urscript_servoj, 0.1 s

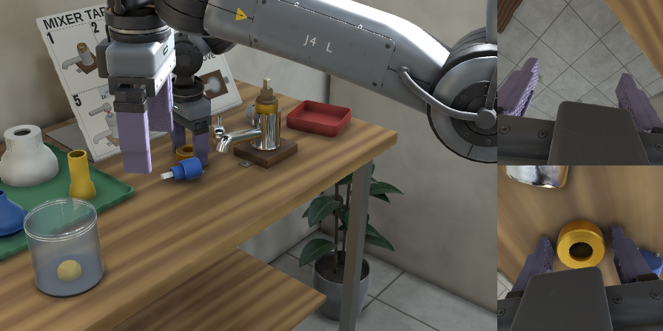R joints 29 13 -1 23 -18 -51 145, 491 -370 865, 0 -1 -100, -71 71 0, 68. L joints 4 -2 -18 105 -3 -109 20, 427 114 1134, 0 0 -100, 0 -100 0, 94. Torso joints 745. Base. Camera 238 740 1453, 11 -87 -48, -99 -12 0
servoj([0.5130, 0.2214, -0.0261, 0.4008, -0.3198, -0.8948, 2.5248]) # right
rq_move(69) # right
servoj([0.0690, -0.0388, -0.3084, 1.8323, -0.0482, -1.9099, 0.3559]) # left
rq_move(0) # left
set_torso([0.745])
set_base([0.000, 0.000, 0.0000])

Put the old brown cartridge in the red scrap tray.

servoj([0.4236, 0.2305, 0.0094, 0.6017, -0.3837, -1.0038, 2.5778]) # right
servoj([0.0684, -0.0389, -0.3086, 1.8343, -0.0482, -1.9117, 0.3560]) # left
set_base([0.000, 0.000, 0.0001])
